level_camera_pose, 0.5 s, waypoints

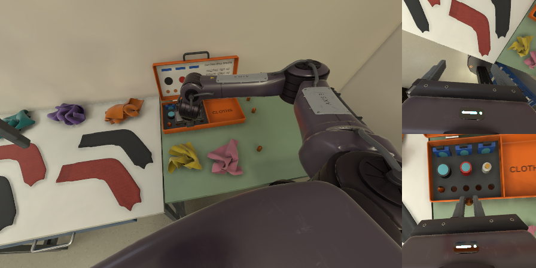R -58 547 468, -10 87 49, 98 0 21, 19. L -414 263 141, 1 100 0, 89 0 45, 110. Base. Head -26 54. Camera 639, 0 81 58, 100 0 0
R485637367490587549598500521019 L396566285501600500589500545110 B500500500 E500500

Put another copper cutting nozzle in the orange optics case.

R471642376489587549597500522017
